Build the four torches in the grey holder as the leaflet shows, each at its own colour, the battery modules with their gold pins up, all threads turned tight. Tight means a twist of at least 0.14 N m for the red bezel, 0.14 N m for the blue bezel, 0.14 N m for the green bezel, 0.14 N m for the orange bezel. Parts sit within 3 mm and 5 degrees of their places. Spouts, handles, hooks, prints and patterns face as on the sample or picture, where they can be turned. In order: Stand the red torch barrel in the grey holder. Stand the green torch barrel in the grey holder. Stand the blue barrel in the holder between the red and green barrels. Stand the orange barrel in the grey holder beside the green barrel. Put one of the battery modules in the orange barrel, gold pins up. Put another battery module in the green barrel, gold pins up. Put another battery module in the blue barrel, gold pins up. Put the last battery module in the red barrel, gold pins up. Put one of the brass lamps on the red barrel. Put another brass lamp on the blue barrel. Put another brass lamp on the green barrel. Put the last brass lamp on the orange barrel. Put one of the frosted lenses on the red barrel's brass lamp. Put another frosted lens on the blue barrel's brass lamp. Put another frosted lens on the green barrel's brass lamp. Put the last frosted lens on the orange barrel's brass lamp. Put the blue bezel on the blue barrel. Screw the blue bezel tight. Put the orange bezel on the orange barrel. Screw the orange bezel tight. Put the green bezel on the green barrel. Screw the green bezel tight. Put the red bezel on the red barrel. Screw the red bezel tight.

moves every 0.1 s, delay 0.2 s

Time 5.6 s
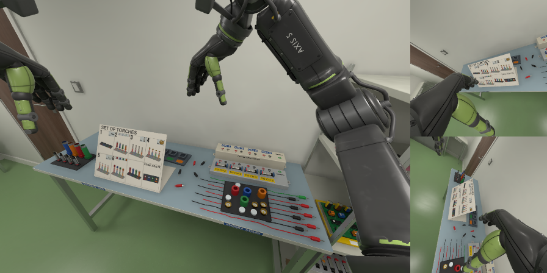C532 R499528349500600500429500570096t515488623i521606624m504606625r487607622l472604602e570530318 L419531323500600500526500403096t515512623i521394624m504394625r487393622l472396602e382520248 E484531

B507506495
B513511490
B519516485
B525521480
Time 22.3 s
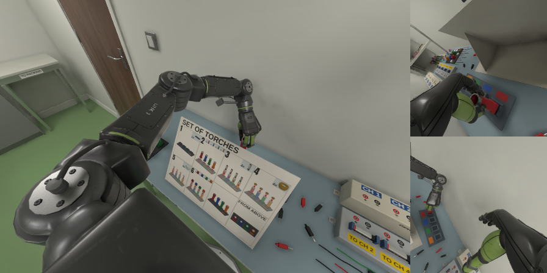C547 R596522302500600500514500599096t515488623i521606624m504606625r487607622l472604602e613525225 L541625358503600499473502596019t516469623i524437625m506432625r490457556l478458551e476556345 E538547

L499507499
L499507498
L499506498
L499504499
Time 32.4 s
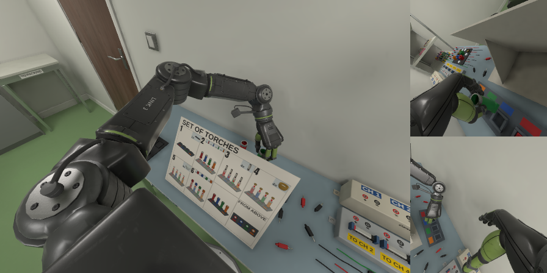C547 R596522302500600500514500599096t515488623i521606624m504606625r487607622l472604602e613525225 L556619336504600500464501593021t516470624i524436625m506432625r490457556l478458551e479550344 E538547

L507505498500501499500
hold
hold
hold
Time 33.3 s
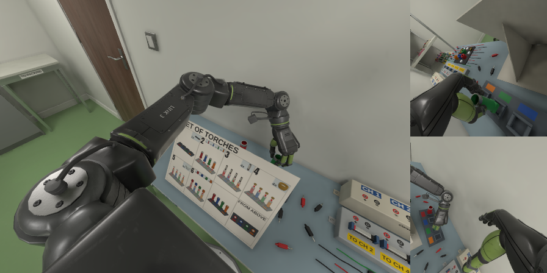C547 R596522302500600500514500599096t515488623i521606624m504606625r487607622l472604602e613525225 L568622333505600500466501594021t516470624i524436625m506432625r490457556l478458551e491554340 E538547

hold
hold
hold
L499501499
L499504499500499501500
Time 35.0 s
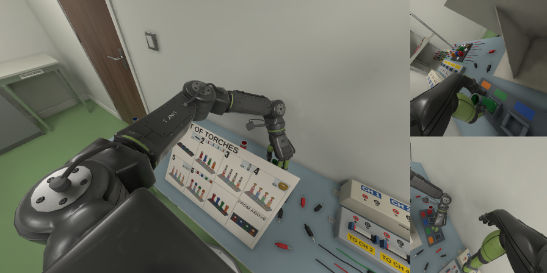C547 R596522302500600500514500599096t515488623i521606624m504606625r487607622l472604602e613525225 L567631333504600500466501594020t516470624i524436625m506433625r490457556l478458551e492559339 E538547

Lt500495499i500501500m500503499
Lt500501500i500499500m500499500
L499497500t500503500i500497500m500497500
L499489500t500505500i500495500m500495500
L498478499t500511500i500491500m500491500r500502504l500500503e498485501
L491473501500498500500t500508500m500495500r500501504l500501503
L483473504500495500500m500499500r500502507l501502506
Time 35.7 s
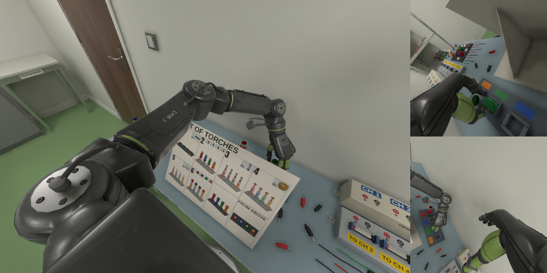C547 R596522302500600500514500599096t515488623i521606624m504606625r487607622l472604602e613525225 L567629334504600500465501594028t516474624i524432625m506429625r490457556l478458551e492558339 E538547

L467478510500491500500l500501503
L453481515500487500500r500501505l500500503e447483515
L444486518500485500500r500500502l500500502e439484511
L442490519499485501500t499500500r500500502e439488505
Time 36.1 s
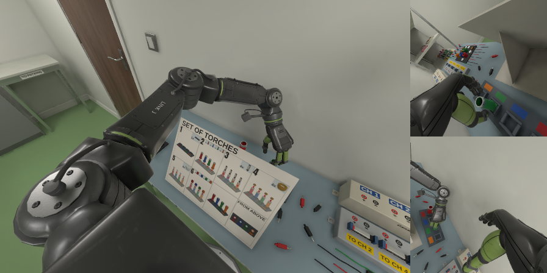C547 R596524302500600500514500599096t515488623i521606624m504606625r487607622l472604602e613525225 L560619336504600501458501591041t516481624i524425625m506424625r490460563l478460557e480551344 E538547

L443492521499485501500e442492500
L446494522500486501500l501500501
L446497524500487501500
L446498526500488501500l501501501e453504490
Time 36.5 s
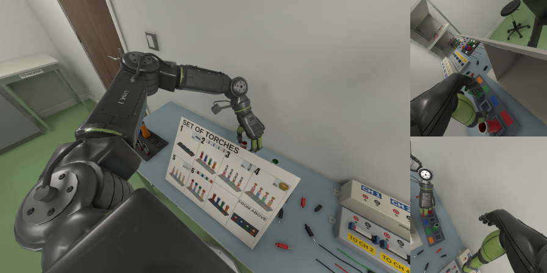C547 R596522302500600500514500599096t515488623i521606624m504606625r487607622l472604602e613525225 L536613345504600501439501579041t515482624i524425625m506425625r490460566l478460558e453544346 E538547

L447499527499489501500e459503488
L448499529499488501500e464504487
L450498531500487501500e467506486
L451497531500486501500e470505485
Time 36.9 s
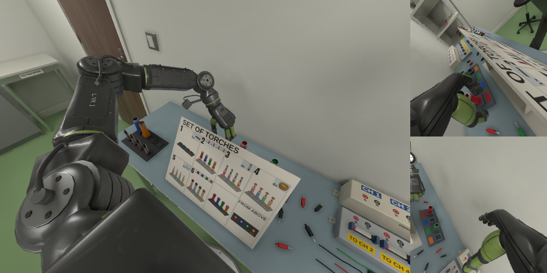C547 R596522302500600500514500599096t515488623i521606624m504606625r487607622l472604602e613525225 L512613357503600501425501566041t515482624i524425625m506425625r490460566l479461560e431545342 E538547

L450497531500483501500e473504485
L449496530500481501500e474504484
L448497526500479501500
L446498522500476501500
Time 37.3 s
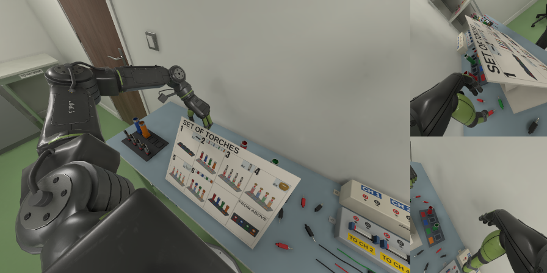C547 R596522302500600500514500599096t515488623i521606624m504606625r487607622l472604602e614525225 L490612371502600501412501547041t515482624i524425625m506425625r490460566l479461560e416547335 E538547

L443501517500474501500
L443502514500474500500
L443504512500474500500
L442505511500473501500
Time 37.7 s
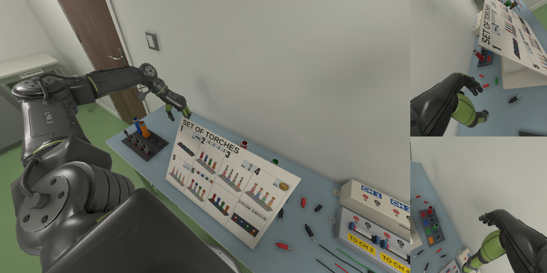C547 R596522302500600500514500599096t515488623i521606624m504606625r487607622l472604602e614525225 L466612382501600501401500513041t515482624i524425625m506425625r490460566l479461560e403552325 E538547

L443506512500475501500
L444506515500477501500e490509483
L444506517500478501500
L446506518500480500500
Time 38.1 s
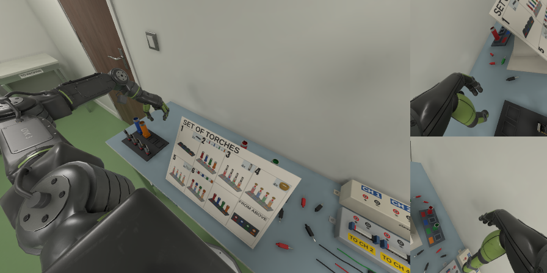C547 R596522302500600500514500599096t515488623i521606624m504606625r487607622l472604602e614525226 L441615388500600501404500473041t515482624i524425625m506425625r490460566l479461560e394556314 E538547

L449507519500482500500
L455508518500484501500
L468509513500489501500
L483509507501495500500
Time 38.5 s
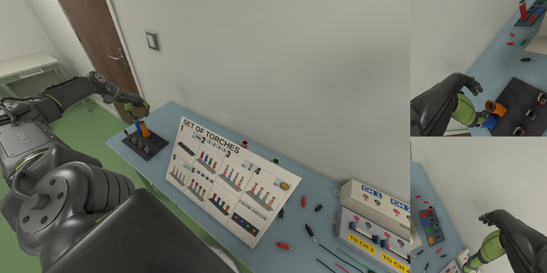C547 R596522302500600500514500599096t515488623i521606624m504606625r487607622l472604602e614525226 L417618397500600500417500444041t515482624i524425625m506425625r490460566l479461560e393557313 E538547

L493505503501498500500
hold
L501498498500500501500
hold
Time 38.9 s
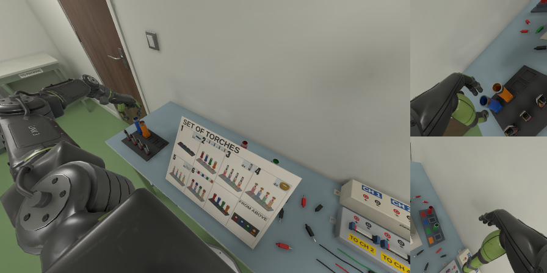C547 R597522302500600500514500599096t515488623i521606624m504606625r487607622l472604602e614525225 L407622402501600500424500436041t515482624i524425625m506425625r490460566l479461560e396556316 E538547

hold
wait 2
L501498498
L502498497
hold
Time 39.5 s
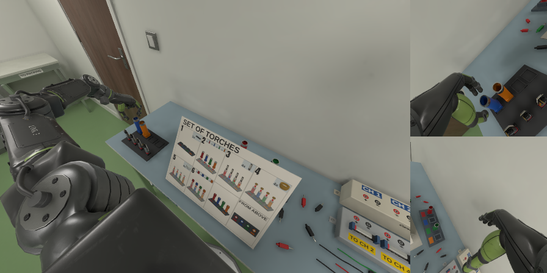C547 R596522302500600500514500599096t515488623i521606624m504606625r487607622l472604602e614525225 L407622402500600500424500436041t515482624i524425625m506425625r490460566l479461560e396556317 E538547

hold
hold
L502508499
L504519501
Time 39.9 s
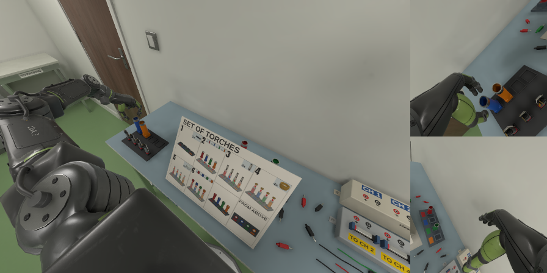C547 R596522302500600500514500599096t515488623i521606624m504606625r487607622l472604602e614525226 L407622401500600500424500436041t515482624i524425625m506425625r490460566l479461560e396556316 E538547

L503521500
L501516499
L500508498
hold
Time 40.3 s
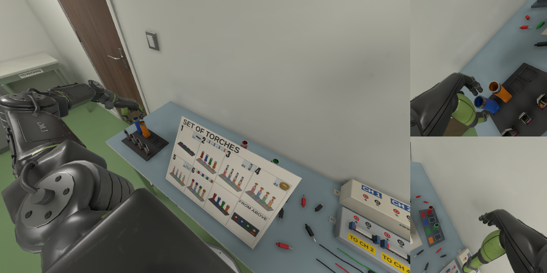C547 R596522302500600500514500599096t515488623i521606624m504606625r487607622l472604602e614525226 L408629402500600499424500436041t515481624i524425625m506425625r490460566l479461560e398556319 E538547

L500498498
hold
hold
Lt500495500i499505500m500506500
